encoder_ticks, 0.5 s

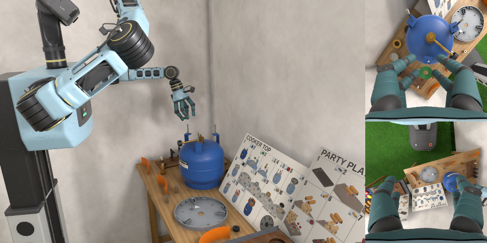R joints 118 2 -63 89 -59 115 -169, 281 48 1338, 0 0 -100, 0 100 0, 112, tips 19 -66 131, 19 66 131, -19 66 131, -19 -66 131. L joints 40 80 -41 96 91 -72 64, 494 422 1027, 27 -21 -94, -61 -79 0, 38, tips 19 27 131, 19 -27 131, -19 -21 132, -19 20 132. Torso joints 786. Base. Camera 370 -1014 1466, 7 95 -31, 99 -9 -5
3395,2076,1332,3063,1378,3359,123,112,19,-66,131,19,66,131,-19,66,131,-19,-66,131,2507,2957,1579,3137,3083,1225,2771,38,19,27,131,19,-27,131,-19,-21,132,-19,20,132,786,0,0,2048

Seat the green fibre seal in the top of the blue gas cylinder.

3396,2074,1333,3063,1379,3358,126,112,19,-66,131,19,66,131,-19,66,131,-19,-66,131,2586,2755,1547,3034,2967,1167,2736,38,19,27,131,19,-27,131,-19,-16,132,-19,15,131,786,0,0,2048
